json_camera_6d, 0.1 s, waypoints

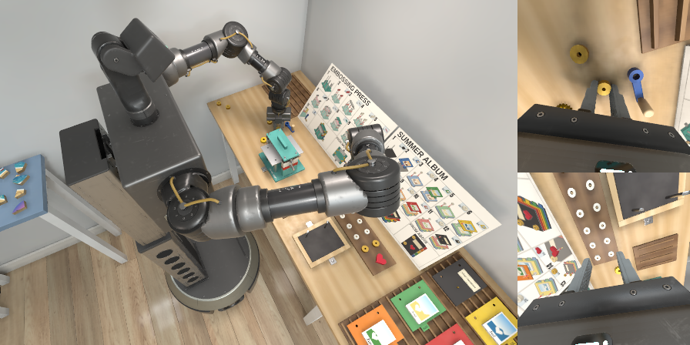R 318 63 986, 3 54 84, -94 30 -16, 46. L 96 -218 1344, 4 55 84, 100 4 -7, 22. Base. Camera 1027, -4 -54 -84
{"right": {"position": [0.318, 0.063, 0.986], "rotation": [0.343, 0.783, -0.519, -0.939, 0.304, -0.162], "gripper": 0.046}, "left": {"position": [0.096, -0.218, 1.344], "rotation": [0.075, -0.835, 0.545, 0.996, 0.041, -0.073], "gripper": 0.022}, "base": [0.000, 0.000, 0.000]}

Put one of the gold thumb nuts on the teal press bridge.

{"right": {"position": [0.318, 0.063, 0.987], "rotation": [0.342, 0.782, -0.521, -0.939, 0.304, -0.160], "gripper": 0.046}, "left": {"position": [0.096, -0.226, 1.331], "rotation": [0.075, -0.834, 0.547, 0.997, 0.043, -0.071], "gripper": 0.000}, "base": [0.000, 0.000, 0.001]}
